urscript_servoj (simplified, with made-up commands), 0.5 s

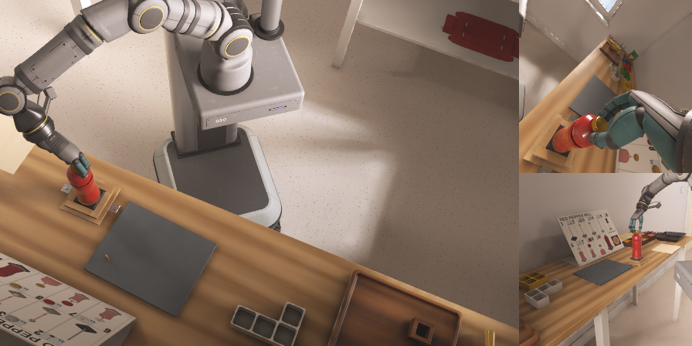R joints 78 43 7 69 30 83 -118, 275 -409 175, 0 0 -100, 79 61 0, 29, tips 13 18 105, 20 60 105, 6 60 105. Torso joints 574. Base. Camera 918 -269 1265, -42 21 -88, 29 95 8
servoj([1.3667, 0.7421, 0.1258, 1.2067, 0.5184, 1.4568, -2.0512])
rq_move(162)
set_thumb([0.013, 0.018, 0.105])
set_index([0.020, 0.060, 0.105])
set_middle([0.006, 0.060, 0.105])
set_torso([0.574])
set_base([0.000, 0.000, 0.0000])

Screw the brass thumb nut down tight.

servoj([1.3018, 0.9507, 0.1667, 0.8550, 0.3269, 1.7936, -2.3303])
rq_move(192)
set_thumb([0.013, 0.023, 0.105])
set_index([0.020, 0.055, 0.105])
set_middle([0.006, 0.056, 0.105])
set_base([0.000, 0.000, -0.0001])
